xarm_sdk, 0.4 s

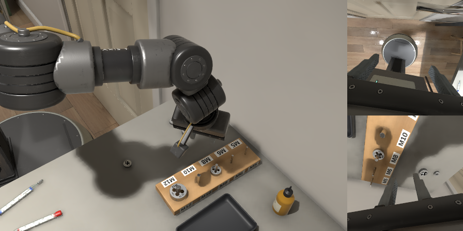R 461 -625 86, 24 24 -94, -72 70 -1, 35. L 316 -13 334, 0 0 -100, 0 -100 0, 110. Camera 180 -1054 730, 29 60 -75, 90 -43 0
right.set_servo_cartesian([460.6, -625.2, 86.4, -179.7, 19.9, -133.9])
right.set_gripper_position(273)
left.set_servo_cartesian([316.1, -13.4, 334.1, -180.0, 0.0, 0.0])
left.set_gripper_position(850)

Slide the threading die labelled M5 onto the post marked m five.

right.set_servo_cartesian([451.0, -522.2, 80.4, -180.0, 20.1, -101.9])
left.set_servo_cartesian([316.6, -14.0, 334.1, -180.0, 0.0, 0.0])
